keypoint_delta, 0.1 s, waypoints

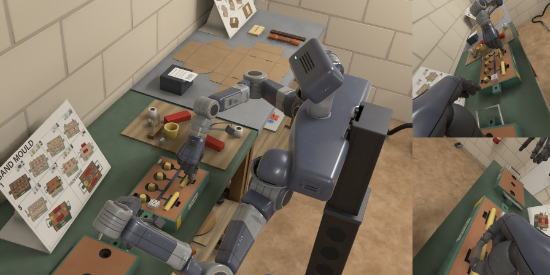R 33 1166 1284, 0 100 0, -41 0 -91, 10, tips 15 29 124, 15 62 125, 7 45 63, -10 43 56, -22 42 51. L -127 1046 934, 2 98 17, -7 17 -98, 96, tips 15 12 123, 21 -106 124, 4 -106 125, -13 -107 122, -28 -104 102. Base. Camera 2109, 4 61 79, 100 -7 0

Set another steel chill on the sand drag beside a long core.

R502506500496500491504500510t501514496i502486496m500500500r500500500l500500500 L500500500500501501501500500 B500501500
